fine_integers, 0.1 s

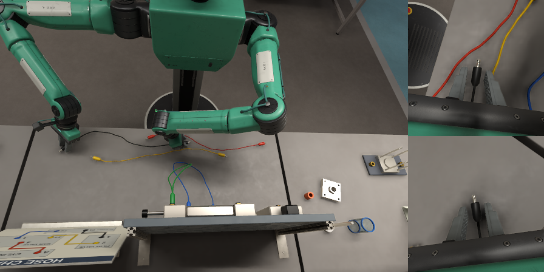R 440 -514 15, 34 -31 -89, -67 -74 0, 28. L 409 -28 15, -6 42 -91, 99 14 0, 28. Base. Camera 828 -72 939, -44 13 -89, 3 99 13
43987,-51431,1527,27043,-10505,6541,2764,40875,-2824,1508,-18241,-21044,-4023,2757,0,0,0

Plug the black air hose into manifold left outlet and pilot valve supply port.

43974,-51402,1309,27066,-10511,6510,0,40885,-2786,1347,-18233,-21032,-3996,0,-16,2,0
